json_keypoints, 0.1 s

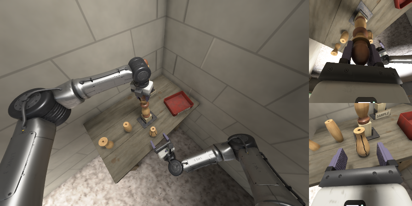R 373 -39 808, 88 44 -17, 45 -89 0, 80. L 551 31 1022, 0 0 -100, -39 -92 0, 40. Base. Head -4 58. Camera 229 -5 1465, 53 -4 -85, -7 -100 0
{"right": {"points": [267.5, -92.4, 828.6, 350.5, 5.4, 807.9, 395.5, -83.5, 808.1]}, "left": {"points": [551.3, 30.9, 1141.8, 539.5, 3.3, 1021.9, 563.0, 58.1, 1021.8]}, "base": [0.0, 0.0, 0.000], "head": [-0.070, 1.012]}

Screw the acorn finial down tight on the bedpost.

{"right": {"points": [267.4, -92.2, 828.9, 350.6, 5.5, 808.5, 395.4, -83.4, 808.8]}, "left": {"points": [551.4, 31.7, 1141.9, 539.1, 9.7, 1021.9, 563.4, 53.2, 1021.8]}}
